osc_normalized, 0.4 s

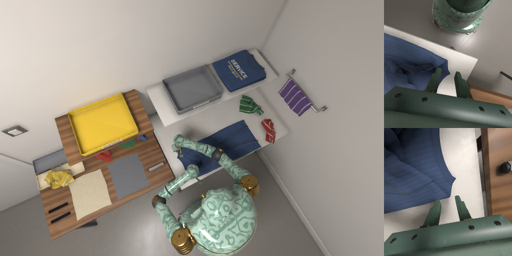R 583 -85 824, 0 0 -100, 20 98 0, 35. L 362 -32 828, 0 0 -100, 4 100 0, 33. Base. Camera 216 199 2344, 28 -29 -92, -59 -81 7

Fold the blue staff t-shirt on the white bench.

[0.011, 0.014, -0.004, 0.002, -0.005, 0.063, 0.37, -0.002, -0.022, -0.026, 0.003, 0.003, -0.147, 0.40, 0.000, 0.000, 0.000]
